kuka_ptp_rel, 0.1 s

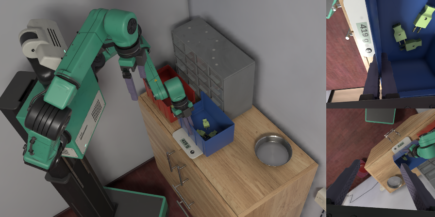R joints 151 10 -95 80 149 -106 76, 330 28 579, 0 0 -100, 0 100 0, 80. L joints 46 76 -85 124 52 -44 12, 416 217 95, 28 -25 -93, 71 70 3, 3. Torso joints 868. Camera 685 -655 1356, -26 59 -76, 96 23 -14

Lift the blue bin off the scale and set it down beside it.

R: PTP_REL {A1 0.03, A2 0.06, A3 0.01, A4 0.08, A5 0.02, A6 0.01, A7 0.02}
L: PTP_REL {A1 0.25, A2 0.36, A3 0.22, A4 0.53, A5 0.40, A6 -0.36, A7 -0.10}
L: GRIP(0.0)
